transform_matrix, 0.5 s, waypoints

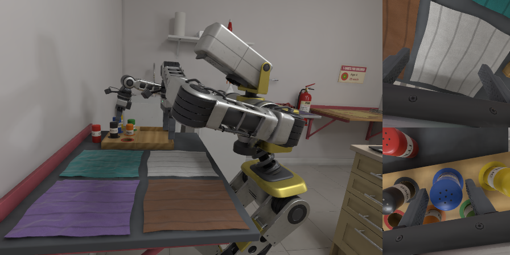R 532 -424 89, 26 -2 -97, -6 -100 0, 60. L 342 -17 149, 0 0 -100, 0 -100 0, 110. Base. Camera 480 744 363, -27 -93 -25, -96 26 6
right matrix: 0.964 -0.064 0.257 0.532 -0.062 -0.998 -0.016 -0.424 0.257 0.000 -0.966 0.089; gripper: 0.060
left matrix: 1.000 0.000 0.001 0.342 0.000 -1.000 0.000 -0.017 0.001 0.000 -1.000 0.149; gripper: 0.110
base: 0.000 0.000 0.000

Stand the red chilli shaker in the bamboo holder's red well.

right matrix: 0.964 -0.066 0.258 0.533 -0.063 -0.998 -0.017 -0.424 0.259 0.000 -0.966 0.136
left matrix: 1.000 0.000 0.002 0.341 0.000 -1.000 0.000 -0.017 0.002 0.000 -1.000 0.149
